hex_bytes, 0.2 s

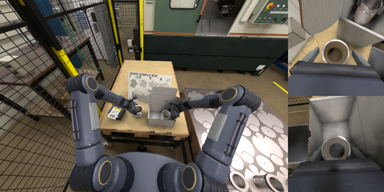R 188 724 426, -57 82 5, 9 0 100, 86. L -50 721 480, 57 80 19, 32 0 -95, 110. Base. Head 5 48. Camera 952, 0 75 67, 100 0 0

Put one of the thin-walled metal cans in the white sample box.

7EE7FD8218008008004957F180C84D800800800000800800800800800
